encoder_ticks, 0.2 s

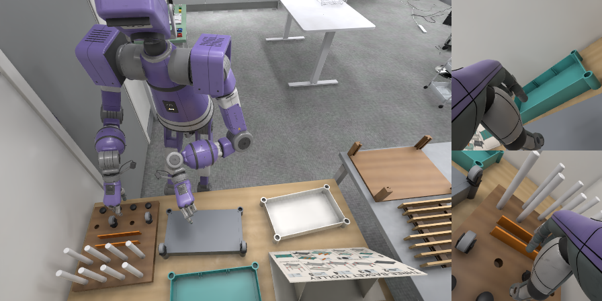R joints 8 25 -21 116 7 -63 17, 381 -161 106, 1 -6 -100, 98 22 -1, 35, tips 15 12 124, 15 81 125, 6 44 74, -10 40 66. L joints 20 24 -54 113 -43 -93 77, 385 141 145, 28 28 -92, -83 -41 -37, 35, tips 15 -12 124, 15 -81 126, 6 -44 74, -10 -40 66. Torso joints 497. Base. Camera 715 347 989, -62 -11 -77, -17 99 0
2142,2337,1813,3365,2126,1330,2246,35,15,12,124,15,81,125,6,44,74,-10,40,66,2278,2317,1438,3338,1561,989,2927,35,15,-12,124,15,-81,126,6,-44,74,-10,-40,66,497,0,0,2048

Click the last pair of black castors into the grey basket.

2142,2335,1811,3367,2121,1327,2247,35,15,12,124,15,82,125,6,44,74,-10,40,65,2277,2320,1439,3340,1562,991,2928,35,15,-11,124,15,-82,125,6,-44,74,-10,-40,65,497,2,-29,1978
